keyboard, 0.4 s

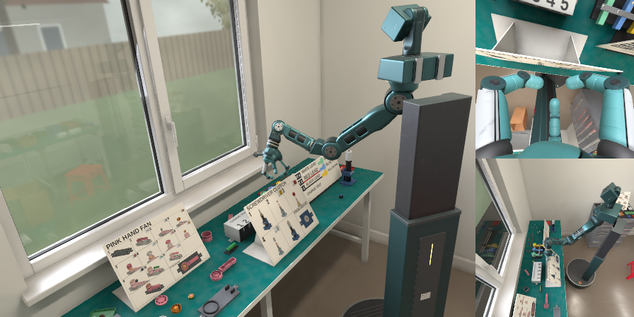R 122 717 1524, 14 99 1, 85 -12 50, 40, tips 0 -29 137, 24 14 136, -24 14 136. Base. Camera 1803, -4 37 93, 100 10 0

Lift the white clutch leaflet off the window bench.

> a36 f22 s1 k2 e8 j2
